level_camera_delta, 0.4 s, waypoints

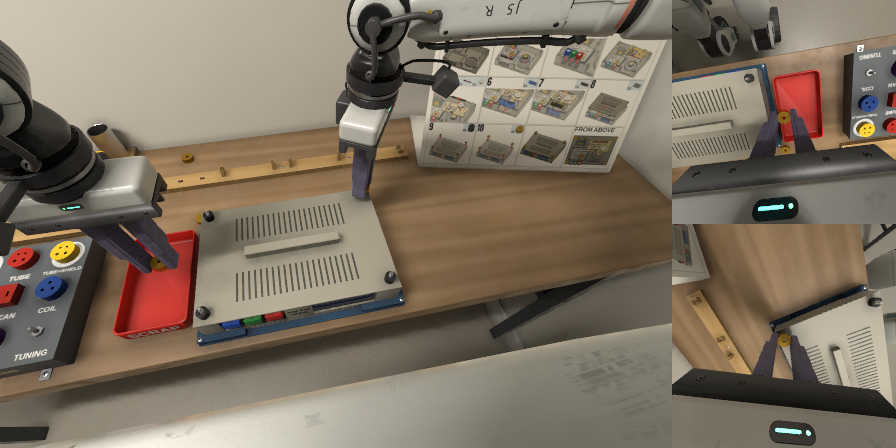R 46 376 349, 0 100 0, -34 0 -94, 23. L -251 363 191, 0 100 1, -98 0 -19, 23. Base. Head -10 55. Camera 464, 0 82 57, 100 0 0

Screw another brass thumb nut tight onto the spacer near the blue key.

R501501499499596500477 L558491445499473500477 B500500500
